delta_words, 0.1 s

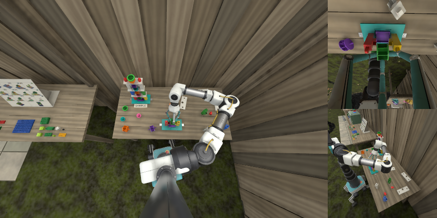R 74 920 240, 0 91 -41, 87 -20 -46, 26, tips 0 -23 199, 22 13 199, -8 5 195. Base. Camera 1081, 0 93 36, 100 0 0

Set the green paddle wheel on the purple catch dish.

R down 6 tipaway 0 close 15t501519495i479477490m501500500 B500500500
